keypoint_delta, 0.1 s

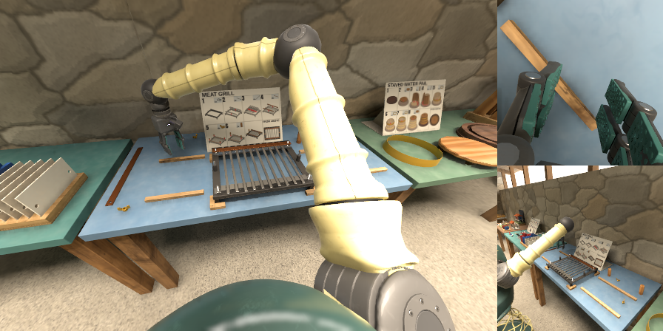R -330 415 612, 0 100 -1, -68 -1 -73, 49. Base. Head -31 41. Camera 522, 0 65 76, 100 0 0

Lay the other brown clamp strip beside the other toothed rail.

R451499490505501496492501510 B500500500
